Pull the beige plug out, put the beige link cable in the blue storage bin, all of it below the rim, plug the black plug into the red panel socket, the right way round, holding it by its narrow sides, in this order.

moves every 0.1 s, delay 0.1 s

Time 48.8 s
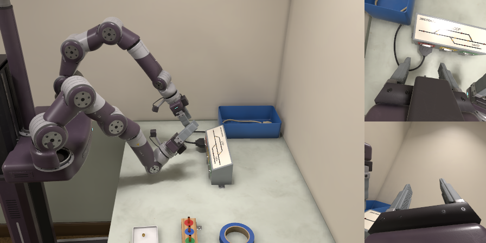C530 R517683561572433520491463407072e442665531 L511708600548588504505501400074e435605599

done
